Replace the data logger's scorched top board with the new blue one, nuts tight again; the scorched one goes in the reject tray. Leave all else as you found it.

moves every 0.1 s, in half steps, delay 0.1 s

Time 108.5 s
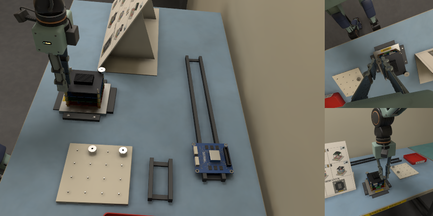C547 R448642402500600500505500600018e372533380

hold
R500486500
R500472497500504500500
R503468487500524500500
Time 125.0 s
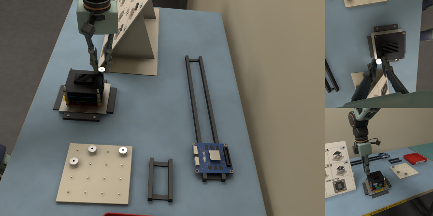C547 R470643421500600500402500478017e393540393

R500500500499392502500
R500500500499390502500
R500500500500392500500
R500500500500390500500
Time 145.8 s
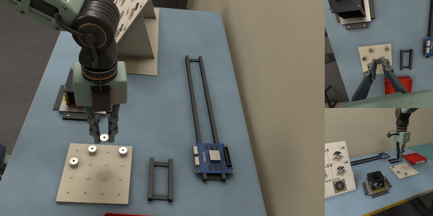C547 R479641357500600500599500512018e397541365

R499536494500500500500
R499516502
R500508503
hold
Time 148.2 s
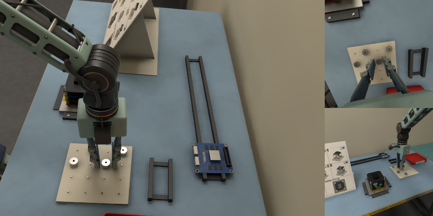C547 R479660355500600500599500510028e404545362

R500462500
R500438500
R497422508500500500540
R493412522500502500540
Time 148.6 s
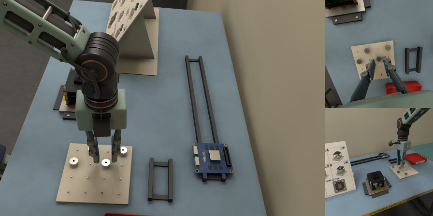C547 R479651355500600500599500510028e401543364

R485422542500524500540
R477446563500562500540
R472472579502584501540
R467490591502586501540
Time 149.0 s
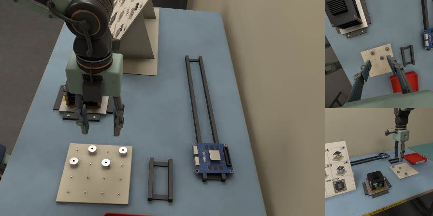C547 R476635363501600500599499487065e392539369

R466498595502586501527
R465500597500586500500
R464500599500586500500
R465500597502584501500
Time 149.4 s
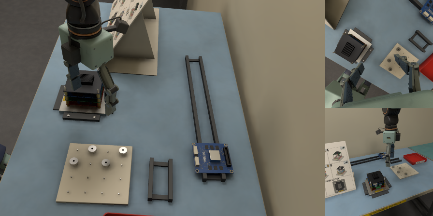C547 R469634384501600500571499429106e385536376

R466500593502582501500
R470500588502576501500
R475502569502560501500
R484508543502540501500
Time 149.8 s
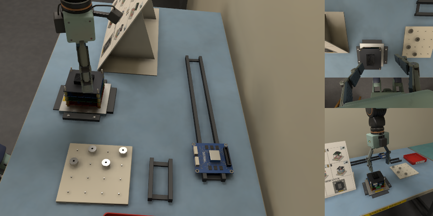C547 R462634405500600499518499402106e382535381

R492508519503520500500
R498504509
hold
R500502500500500500500
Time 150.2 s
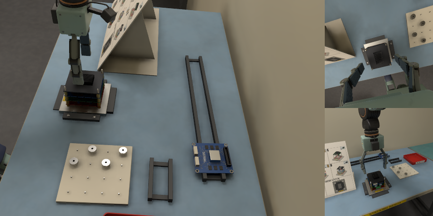C547 R459635411500600500498500400106e382535382

R500502500
hold
hold
hold
R500518500
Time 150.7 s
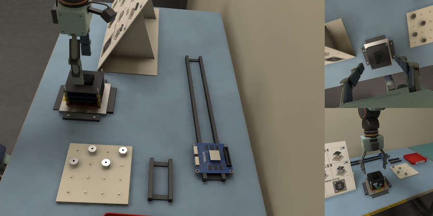C547 R459635411500600500498500400106e382535382

R500536500500502500500
R502546501
R500546500
R500538500
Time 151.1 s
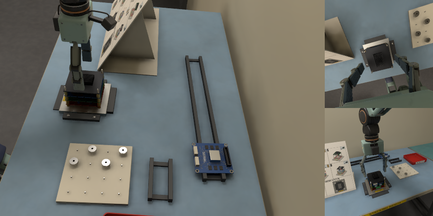C547 R459642411500600500497500400106e385536382

R500524500
R500512500
hold
hold
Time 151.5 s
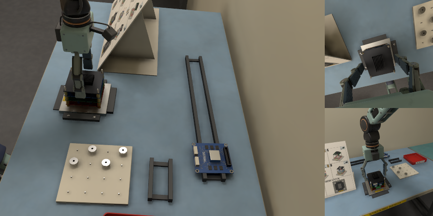C547 R459648411500600500497500400106e387537383

R499500502500500500470
hold
R500500500
hold
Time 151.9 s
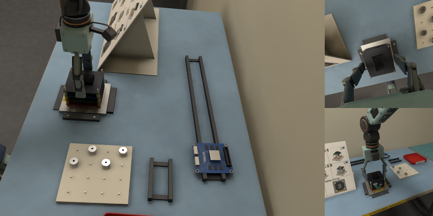C547 R459648412500600500497500400094e387537383

hold
hold
hold
hold
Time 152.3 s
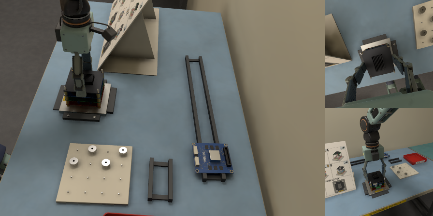C547 R459648411500600500497500400088e387537383

R500490500
R500480500
R500474500
R501472498
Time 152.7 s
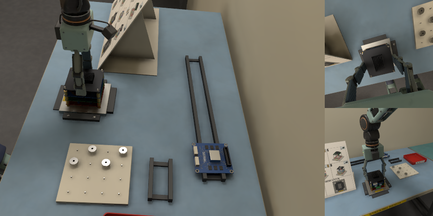C547 R459646411500600500497500400088e386536383

R511468486
R525468468
R544480446
R560494425
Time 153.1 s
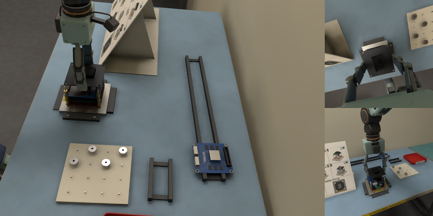C547 R462639408500600500497500400088e385536382

R568500416
R568500419
R567500420
R565502419
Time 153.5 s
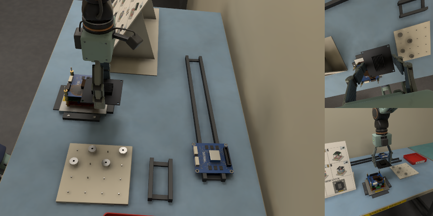C547 R476638391500600501497501400088e394539378

R565500419
R568500416
R568500416
R568500419
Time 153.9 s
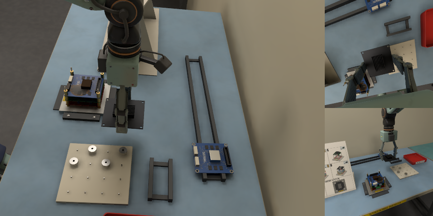C547 R491638373500600500497500400088e406545373

R567500420498502499500
R565506419
R559528427
R549552440
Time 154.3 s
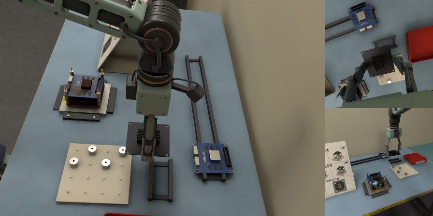C547 R505639354499600500496500400088e420555366

R530576465
R511584489
R500570500
R499548502
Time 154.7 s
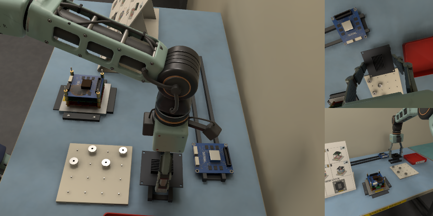C547 R512654346500600500496500400088e428565361

R499526502
R500516500
R500506500
hold
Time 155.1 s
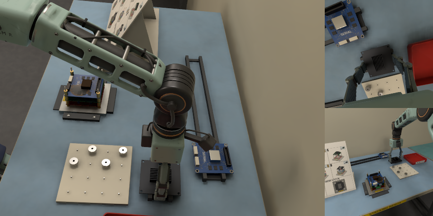C547 R512661346500600500496500400088e429566361

hold
R500502500500500500517
hold
hold
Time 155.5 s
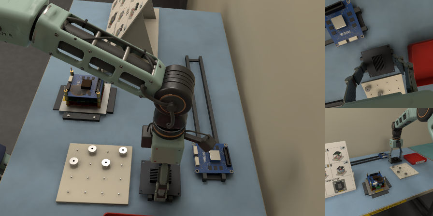C547 R512661346500600500496500400095e429566361

hold
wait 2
R500494500
R500482500
R499462502
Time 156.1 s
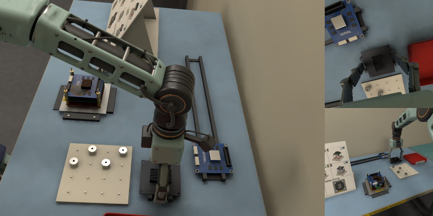C547 R512661346500600500496500400106e429566361

R499436502
R493418509500498500460
R482414524502492501460
R466426544500478500460e459456511
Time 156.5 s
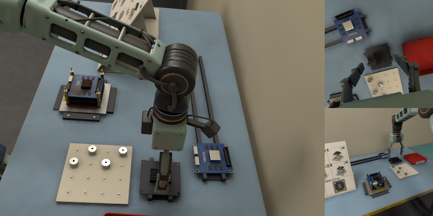C547 R511648347500600500497500400105e426562362

R448454564500460500460
R437478575499450502460
R433492580500448503460
R432498581502450501460
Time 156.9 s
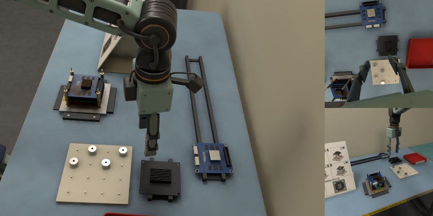C547 R501637359501600500523500403059e415551366

R433500580500452500473
R433500580500452500500
R432500581500452503500
R432500581500452503500
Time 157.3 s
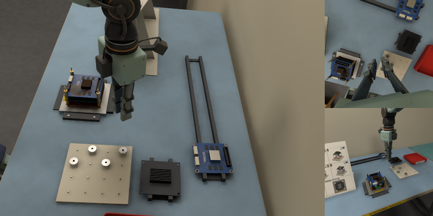C547 R486637377501600500558499418018e401543371

R432500581502452501500
R432498581502452501500
R432498581502452501500
R433500580500452503500
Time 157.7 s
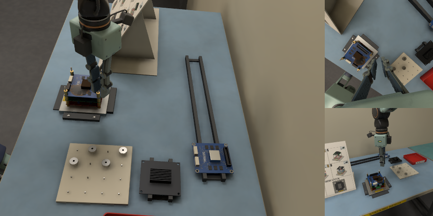C547 R471637396501600500584499445018e390538376

R433500580500452503500
R436500579502454501500
R438500576502456501500
R450502558500466500500
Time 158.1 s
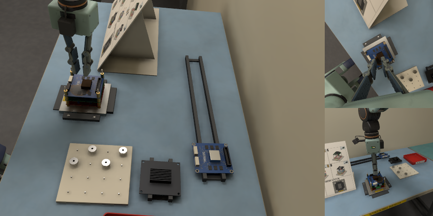C547 R457637413500600500598500479018e382535380

R471510534500480500500
R488512516502490501500
R495508506
R498502503
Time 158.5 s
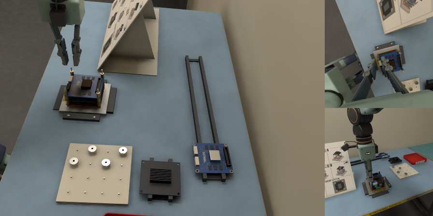C547 R449638422500600500600500497018e379535381

hold
hold
hold
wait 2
R500512500
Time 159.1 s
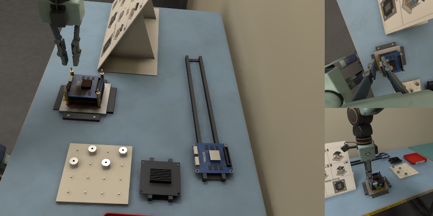C547 R449639422500600500600500497018e379535381

R498524499
R498532499
R500532500
R500526500
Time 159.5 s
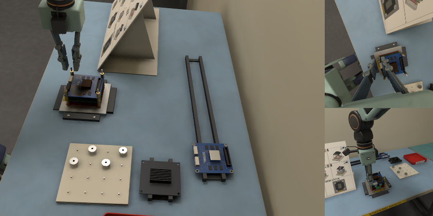C547 R449644422500600500600500497018e381535381

R500518500
R500510500
hold
hold
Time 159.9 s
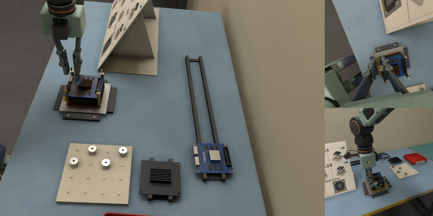C547 R449648422500600500600500497018e383536381

R500500497500500500482
hold
R500500500
hold
hold
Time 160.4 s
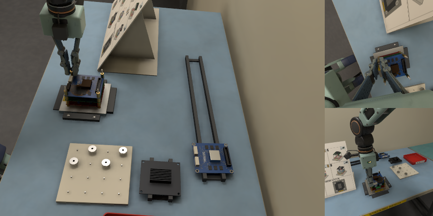C547 R449648422500600500600500497009e383536381

hold
hold
hold
R500482500
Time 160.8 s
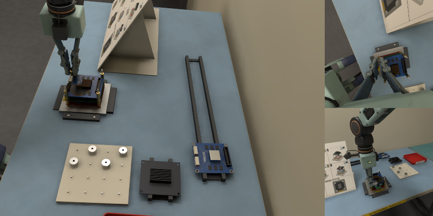C547 R449648422500600500600500497008e383536381

R500464500
R500456500
R501456496
R506460476
